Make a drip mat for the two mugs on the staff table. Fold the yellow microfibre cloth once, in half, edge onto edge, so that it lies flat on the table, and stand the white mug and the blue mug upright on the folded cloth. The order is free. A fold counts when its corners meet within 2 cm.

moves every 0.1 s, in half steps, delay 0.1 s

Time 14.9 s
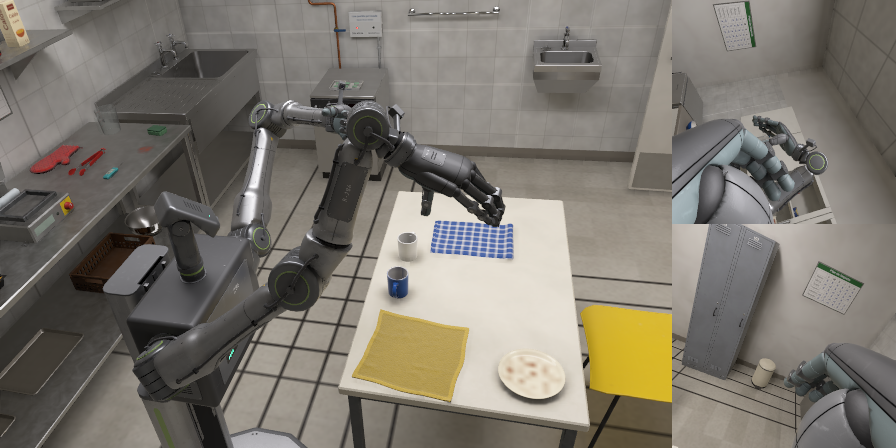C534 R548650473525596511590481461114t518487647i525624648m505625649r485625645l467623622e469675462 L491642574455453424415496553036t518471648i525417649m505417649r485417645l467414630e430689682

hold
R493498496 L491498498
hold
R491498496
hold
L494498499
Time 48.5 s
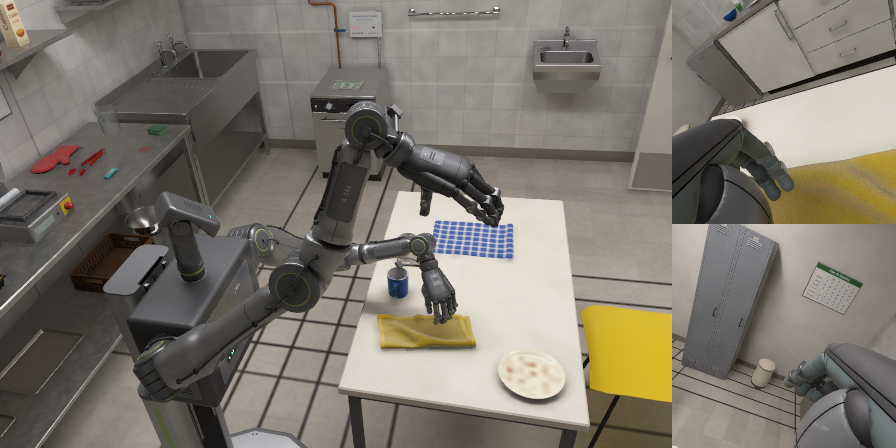C534 R548649473525596511590481461114t518487647i525624648m505625649r485625645l467623622e469676461 L559843601500600499466500594037t518471648i525417649m505417649r485417645l467415630e474813653

L603506468501512498500
L579516477501508498500
L548518486501506498500
L523514494
hold
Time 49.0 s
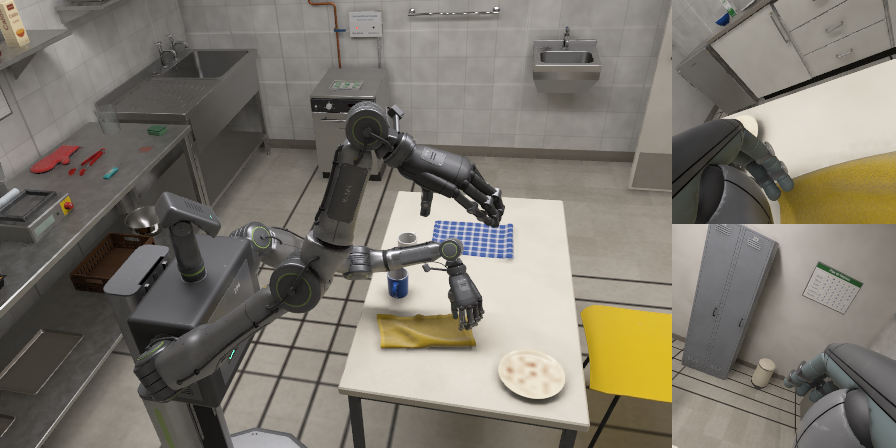C534 R548650472525596511590481461114t518487647i525624648m505625649r485625645l467623622e469676461 L577846596499600500473500596037t518471648i525417649m505417649r485417645l467415630e492807635

hold
hold
hold
L499498504500488500500
L499498513500474500500
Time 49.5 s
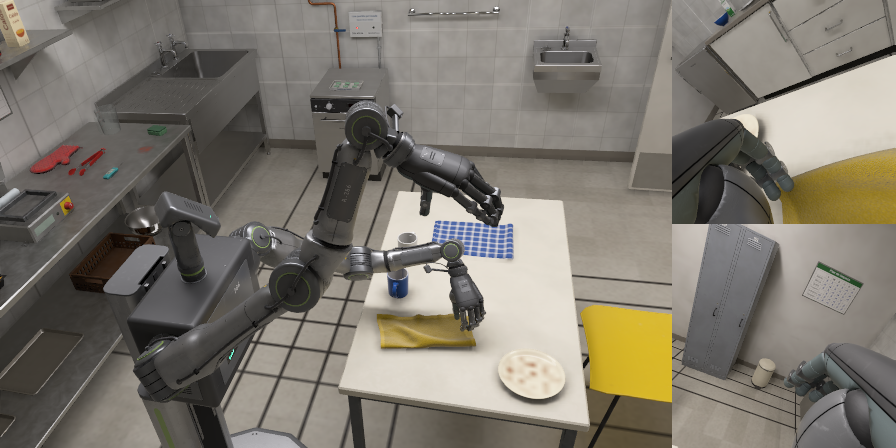C534 R548649473525596511590481461114t518487647i525624648m505625649r485625645l467623622e469675461 L578847596500600500473500596037t518471648i525417649m505417649r485417645l467415630e493807634

L501498520500462500500
L500498525500454500500
L502498524500452500500
L499498523500452502500
L501498522502452501500
